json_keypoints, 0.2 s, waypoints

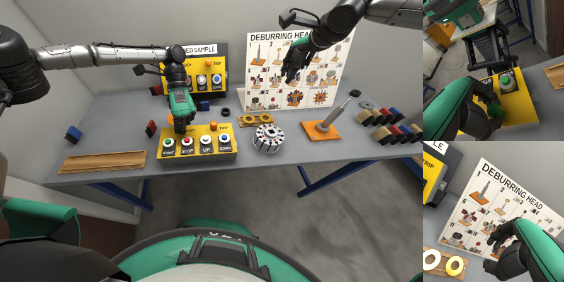R 593 -169 203, 1 1 -100, 100 1 1, 25, tips 15 27 125, 24 67 126, 6 67 126, -10 40 66, -21 39 59. L 430 184 76, -7 14 -99, 88 47 0, 17, tips 14 -31 124, 24 -62 124, 6 -63 125, -10 -43 56, -22 -42 51. Base. Head 9 49. Camera 118 10 466, 57 10 -82, 15 -99 -2
{"right": {"points": [592.0, -169.4, 323.1, 570.5, -168.7, 203.0, 615.2, -168.4, 203.3], "thumb": [14.8, 26.9, 124.7], "index": [24.1, 66.5, 125.6], "middle": [5.7, 66.5, 125.9], "ring": [-9.8, 39.8, 65.9], "little": [-21.2, 39.0, 59.5]}, "left": {"points": [439.0, 167.4, 194.9, 446.5, 192.6, 76.4, 413.8, 175.1, 76.4], "thumb": [14.0, -30.5, 123.7], "index": [23.9, -61.8, 124.5], "middle": [6.2, -63.5, 124.6], "ring": [-9.9, -43.2, 55.9], "little": [-22.2, -41.5, 50.8]}, "base": [0.0, 0.0, 0.000], "head": [0.149, 0.859]}

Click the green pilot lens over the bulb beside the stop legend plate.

{"right": {"points": [594.4, -168.3, 322.4, 572.5, -167.7, 202.3, 617.4, -167.4, 202.5], "index": [24.1, 66.2, 125.6], "middle": [5.7, 66.8, 125.9], "ring": [-9.8, 40.3, 65.9], "little": [-20.9, 38.9, 59.5]}, "left": {"points": [439.8, 169.7, 180.6, 439.7, 191.0, 62.0, 420.2, 180.6, 62.2], "thumb": [19.0, -62.5, 109.7], "index": [21.0, -46.0, 119.3], "middle": [5.0, -46.8, 117.8], "ring": [-9.9, -43.5, 56.4], "little": [-22.0, -41.5, 50.5]}, "base": [0.1, -0.1, -0.001], "head": [0.148, 0.857]}
